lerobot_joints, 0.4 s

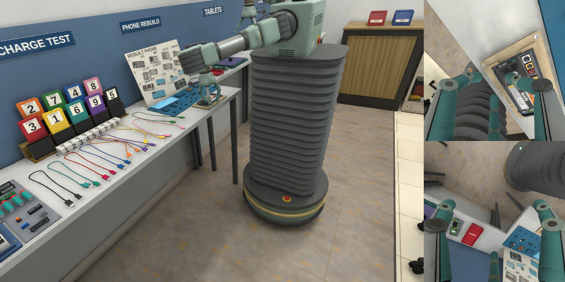R joints 103 53 -76 123 -119 133 114, 379 -246 1082, 0 0 -100, 0 100 0, 142, tips 0 -82 147, 71 41 147, -71 41 147. L joints 73 58 -89 125 -132 105 33, 355 270 836, -12 0 -99, 99 0 -12, 48, tips 0 31 146, 28 -17 146, -28 -17 146. Torso joints 349. Base. Camera -298 1200 1310, 49 -68 -54, -84 -54 -8
{"right_j1.pos": 103.4, "right_j2.pos": 53.4, "right_j3.pos": -76.4, "right_j4.pos": 123.1, "right_j5.pos": -118.9, "right_j6.pos": 133.5, "right_j7.pos": 114.2, "right_grip.pos": 100, "right_thumb_x.pos": 0.0, "right_thumb_y.pos": -81.8, "right_thumb_z.pos": 146.7, "right_index_x.pos": 70.7, "right_index_y.pos": 40.8, "right_index_z.pos": 146.7, "right_middle_x.pos": -70.7, "right_middle_y.pos": 40.8, "right_middle_z.pos": 146.7, "left_j1.pos": 72.7, "left_j2.pos": 58.5, "left_j3.pos": -89.0, "left_j4.pos": 124.9, "left_j5.pos": -132.2, "left_j6.pos": 105.1, "left_j7.pos": 33.2, "left_grip.pos": 34, "left_thumb_x.pos": 0.0, "left_thumb_y.pos": 30.9, "left_thumb_z.pos": 146.0, "left_index_x.pos": 28.1, "left_index_y.pos": -16.6, "left_index_z.pos": 146.4, "left_middle_x.pos": -28.3, "left_middle_y.pos": -16.6, "left_middle_z.pos": 146.4, "t1.pos": 348.6, "forward.pos": 0.0, "left.pos": 0.0, "turn_left.pos": 0.0}

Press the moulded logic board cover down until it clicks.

{"right_j1.pos": 103.4, "right_j2.pos": 53.2, "right_j3.pos": -76.6, "right_j4.pos": 122.8, "right_j5.pos": -118.9, "right_j6.pos": 133.5, "right_j7.pos": 114.0, "right_grip.pos": 100, "right_thumb_x.pos": 0.0, "right_thumb_y.pos": -81.8, "right_thumb_z.pos": 146.7, "right_index_x.pos": 70.7, "right_index_y.pos": 40.8, "right_index_z.pos": 146.8, "right_middle_x.pos": -70.7, "right_middle_y.pos": 40.8, "right_middle_z.pos": 146.8, "left_j1.pos": 70.4, "left_j2.pos": 58.0, "left_j3.pos": -89.7, "left_j4.pos": 123.3, "left_j5.pos": -132.8, "left_j6.pos": 103.3, "left_j7.pos": 33.1, "left_grip.pos": 35, "left_thumb_x.pos": 0.0, "left_thumb_y.pos": 34.2, "left_thumb_z.pos": 146.8, "left_index_x.pos": 28.0, "left_index_y.pos": -16.8, "left_index_z.pos": 146.3, "left_middle_x.pos": -28.5, "left_middle_y.pos": -16.6, "left_middle_z.pos": 146.4, "t1.pos": 348.1, "forward.pos": 0.0, "left.pos": 0.1, "turn_left.pos": 0.0}
